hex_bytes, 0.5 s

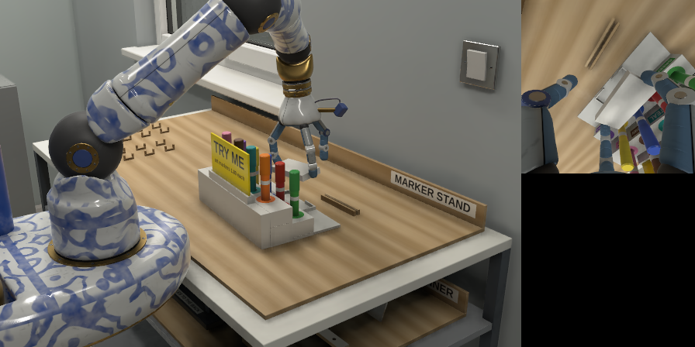R 84 500 1330, 9 100 -2, -77 6 -63, 104, tips 0 -58 148, 57 27 147, -54 25 147. Base. Camera 612, -1 37 93, 100 2 0

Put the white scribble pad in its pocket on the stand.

7A780CA4A7F382D9B75EB800800800800800800800800800800800800
